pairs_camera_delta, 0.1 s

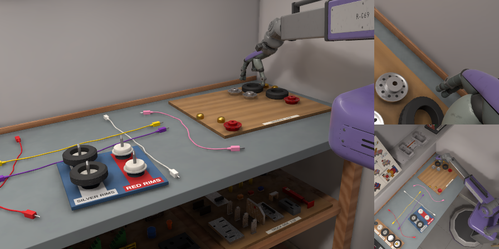R 254 -173 1464, 3 93 37, -58 -28 76, 93, tips 15 -7 122, 24 101 120, 7 102 123, -8 31 78, -19 32 70. Base. Camera 447, -3 -93 -37

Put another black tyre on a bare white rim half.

position x=+2 y=+8 z=+3 thumb thumb_x=+0 thumb_y=+0 thumb_z=+0 index index_x=+0 index_y=+0 index_z=+0 middle middle_x=+0 middle_y=+0 middle_z=+0 ring ring_x=+0 ring_y=+0 ring_z=-1 little little_x=+0 little_y=+0 little_z=+0
